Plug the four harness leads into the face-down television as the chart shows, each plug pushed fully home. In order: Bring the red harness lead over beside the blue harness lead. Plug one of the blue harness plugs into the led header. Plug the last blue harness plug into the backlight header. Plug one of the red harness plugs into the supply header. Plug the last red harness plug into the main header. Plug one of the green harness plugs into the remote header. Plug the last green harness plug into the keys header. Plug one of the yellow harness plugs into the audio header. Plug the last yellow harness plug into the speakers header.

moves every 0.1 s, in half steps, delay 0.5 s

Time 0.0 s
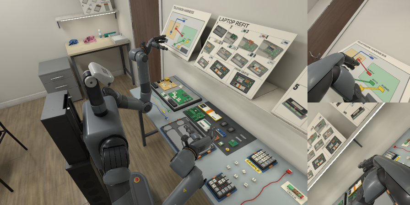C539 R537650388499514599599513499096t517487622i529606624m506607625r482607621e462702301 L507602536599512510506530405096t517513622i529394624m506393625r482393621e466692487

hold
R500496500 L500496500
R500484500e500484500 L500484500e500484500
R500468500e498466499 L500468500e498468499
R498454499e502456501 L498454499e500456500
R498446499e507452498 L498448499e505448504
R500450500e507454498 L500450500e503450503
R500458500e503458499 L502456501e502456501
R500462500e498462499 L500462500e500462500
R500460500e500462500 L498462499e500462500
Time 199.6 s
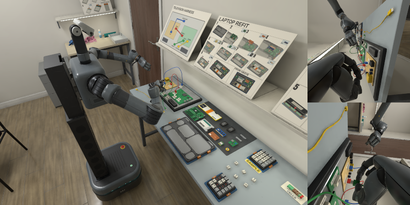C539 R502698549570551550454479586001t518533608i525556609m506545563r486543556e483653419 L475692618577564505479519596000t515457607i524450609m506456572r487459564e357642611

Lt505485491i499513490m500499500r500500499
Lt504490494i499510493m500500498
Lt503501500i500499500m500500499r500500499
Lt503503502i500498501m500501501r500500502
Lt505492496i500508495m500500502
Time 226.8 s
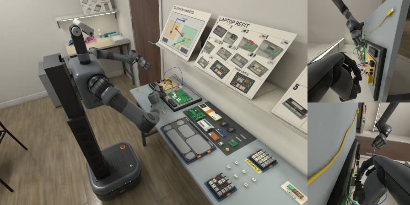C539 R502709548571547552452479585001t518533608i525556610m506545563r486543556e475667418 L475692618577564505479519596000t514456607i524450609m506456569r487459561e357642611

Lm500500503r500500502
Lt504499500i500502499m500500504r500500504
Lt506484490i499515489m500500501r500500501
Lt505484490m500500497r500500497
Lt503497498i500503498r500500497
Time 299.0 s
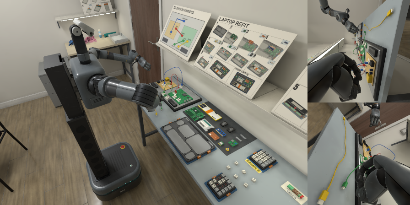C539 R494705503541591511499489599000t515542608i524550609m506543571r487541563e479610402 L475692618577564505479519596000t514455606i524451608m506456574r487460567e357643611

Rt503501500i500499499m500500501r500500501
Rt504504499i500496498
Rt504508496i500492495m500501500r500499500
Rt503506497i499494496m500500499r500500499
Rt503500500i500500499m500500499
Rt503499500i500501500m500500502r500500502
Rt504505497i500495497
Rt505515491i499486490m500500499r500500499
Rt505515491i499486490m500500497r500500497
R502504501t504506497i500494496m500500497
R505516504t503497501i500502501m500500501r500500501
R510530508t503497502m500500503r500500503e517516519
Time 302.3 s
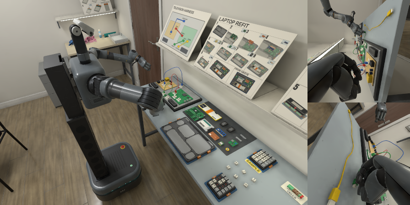C539 R497717505541591511499489599000t513547605i524546606m506544574r487541566e484619408 L475692618577564505479519596000t514455606i524451608m506456574r487460567e357643611

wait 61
R500504500
hold
R496506501
R494506500
R492506499
R492506499
R489506500
R491504501
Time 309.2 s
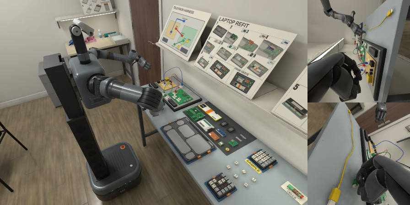C539 R496717505541591511499488599000t513547605i524545606m506544575r487540567e484619408 L475692618577564505479519596000t514455606i524451608m506456574r487460567e357643611

R491504501
R494502500
R497494501
R500482500
R501464496
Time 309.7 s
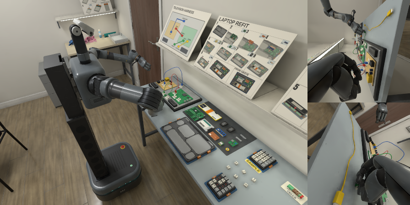C539 R494718505541591511499488599000t513547605i524546607m506544575r487540567e484620408 L475692618577564505479519596000t514455606i524451608m506456574r487460567e357643611

R501452492
R504454489
R506464489
R504480495
hold
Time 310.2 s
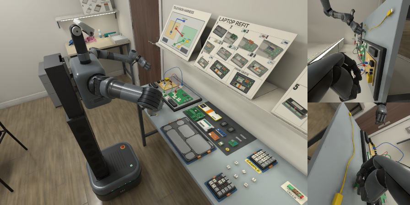C539 R493715505541591511499489599000t513547605i524546607m506544575r487540567e484618408 L475692618577564504479519596000t514455606i524451608m506456574r487460567e357643611

hold
hold
hold
hold
hold
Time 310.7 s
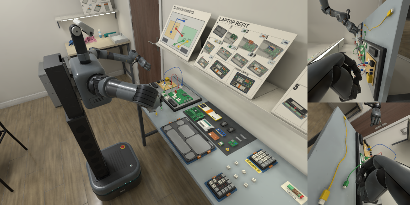C539 R494706503541591511499489599000t513547605i524546607m506544575r487540567e479612402 L475692618577564505479519596000t514455606i524451608m506456574r487460567e357643611

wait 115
R512496496503496497500 L498498487497496501500i500498501
R522492491504492495500 L498498476494492504500t503508501i501493501
R525492488504490495500 L497498471493490502500t502514502i501487501
R527492488505490493500 L497498471494490500500t502515501i501486500
R527492488505490493500e485510482 L497500471494490500500t502510500i501491500
R526492492504488495500e484520480 L499500472494490500500
R526492492504488495500 L499500472492490499500t501502500
R525494490502490494500 L498500474492490499500
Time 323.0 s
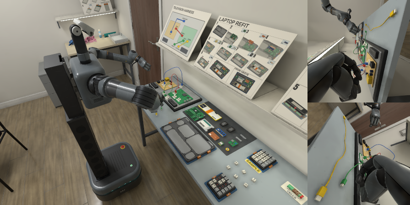C539 R497705502542590514495487599000t513547605i524546607m506544575r487540567e478612400 L475692616576565505475521595000t514457607i524450608m506456574r487460567e355642611

R524494487502492494500 L500498477494492498500
R522492491501494496500 L501500479496492499500
R520494492503494497500 L500502481494492498500
R521492495504492495500 L500500483494492498500
R520494490504492495500 L498500480494492498500
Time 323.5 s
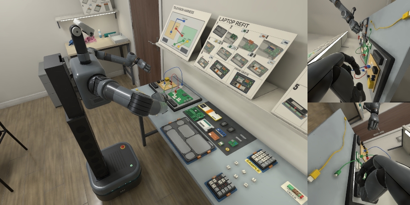C539 R504703500546586522484484597000t513547605i524546607m506544575r487540567e473618393 L475692608575565508466527590009t517472608i526436609m506456574r487460567e350642610

R522494493504492495500 L499500478494492498500
R524494492502492494500 L500500477494492498500
R543488485506484489500 L499502460489486496500
R566482476510476484500 L499502436482478492500
R579478468510472482500 L499500425478474490500
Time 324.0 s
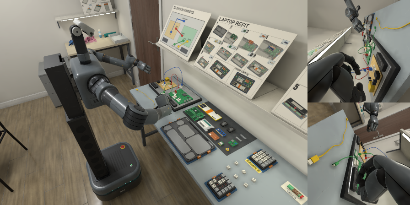C539 R511701497548584528475482595000t513547605i524546607m506544575r487540567e466631386 L475692602575565511459533585010t517472608i526436609m506456574r487460567e346644608

R581476467511470481500 L499500423475472491500
R578480470510472482500 L501502424472474495500
R574482475510474484500 L503502425472478496500
R557484482507480487500 L506502424470480500500
R534490487503488491500 L509502425469482504500
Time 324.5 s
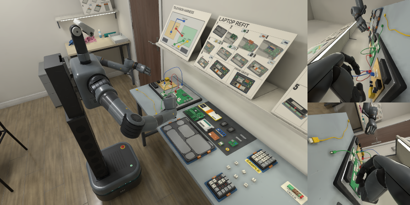C539 R522698494550578538462480590000t513547605i524546607m506544575r487540567e462640385 L474692592576564514450542576010t517472608i526436609m506456574r487460567e342651604

R515494493502494494500 L511502427470486508500
L512504430468490514500
L516502436468494518500
L518504443471496522500
L520504450474496525500
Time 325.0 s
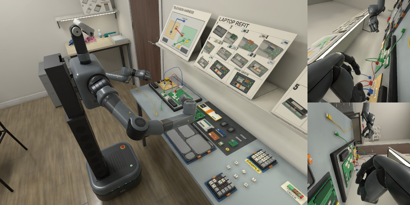C539 R542692487548566558437480575000t513547605i524546607m506544575r487540567e467650393 L475692571575565515437561548010t517472608i526436609m506456574r487460567e337673588

L521504452476498527500
L522504455476500527500
L523504457477498530500
L527504461479498531500e572492517
L528506461479498531500
